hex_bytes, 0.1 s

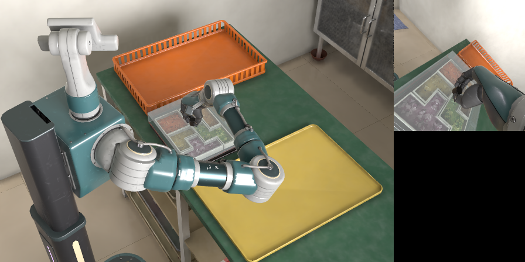R -40 1246 1262, 0 100 3, -67 -2 74, 14, tips 15 33 124, 23 62 125, 6 62 125, -10 43 56, -22 42 51. Base. Camera 1338, -2 72 70, 100 2 0

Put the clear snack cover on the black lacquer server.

7F280780D800800800FF5800800800800800800800800800800800800800800800800800800
